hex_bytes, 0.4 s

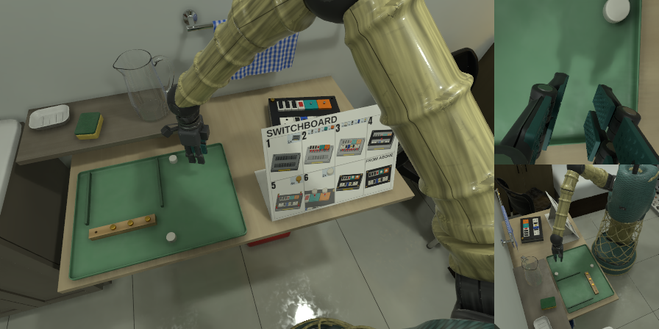R -161 719 536, 0 100 -1, 12 0 99, 29. Base. Camera 800, 0 82 57, 100 0 0

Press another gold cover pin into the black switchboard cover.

B0244F7D3800800800BCA800800800
